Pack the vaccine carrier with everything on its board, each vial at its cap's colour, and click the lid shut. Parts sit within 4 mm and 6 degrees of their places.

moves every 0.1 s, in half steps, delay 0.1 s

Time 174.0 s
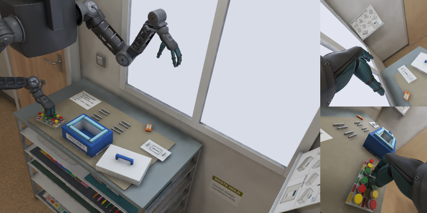C537 R367802603500600500586500448001t515535624i516559625m506544574r490540566e288716555 L531685594500600500422500563096t515512623i521394624m504394625r487393622e475711644

Ri501495500
Rt500504500i500496500
Rt501503499i501495498
Rt501508497i501491496m500500498r500500498
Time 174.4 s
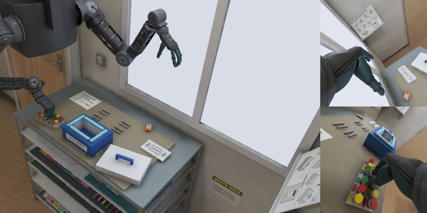C537 R367802603500600500586500448000t515538625i516555626m506544574r490540566e288716555 L531685594500600500422500563096t515512623i521394624m504394625r487393622e475711644

R500502500t501512495i502488494m500500497r500500497
Rt501511496i502488495m500500497
Rt501511496m500500497r500500497
Rm500500497r500500497
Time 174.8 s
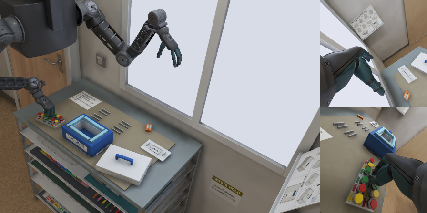C537 R367803603500600500586500448000t515539624i516554625m506544571r490540563e288716555 L531686594500600500422500563096t515512623i521394624m504394625r487393622e475711644

Rm500500497
R500496500i502488496m500500497r500500497
R500492500
R500488500m500500497r500501497
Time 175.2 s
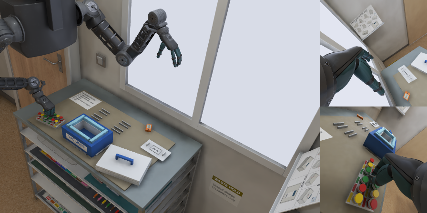C537 R367802603500600500586500448000t515539624i516554625m506544568r490540560e288716555 L531686594500600500422500563096t515512623i521394624m504394625r487393622e475711644

R500486500e501498494
R500480500m500500497r500501498
R502472500
R500464500
